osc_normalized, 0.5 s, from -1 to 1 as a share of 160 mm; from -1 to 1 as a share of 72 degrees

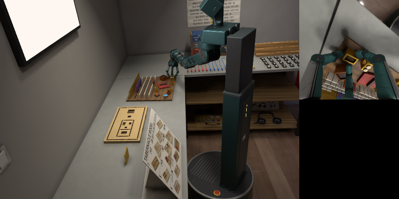R 635 -334 49, 14 10 -99, -57 82 0, 40, tips 0 -28 152, 24 14 153, -24 14 152. Base. Camera -633 1379 992, 60 -64 -48, -77 -63 -11

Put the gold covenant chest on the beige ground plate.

[0.001, 0.001, -0.030, 0.000, 0.000, 0.000, 0.50, 0.000, 0.016, 0.000, -0.016, -0.011, 0.000, 0.012, -0.010, 0.000, 0.000, 0.000, 0.000]
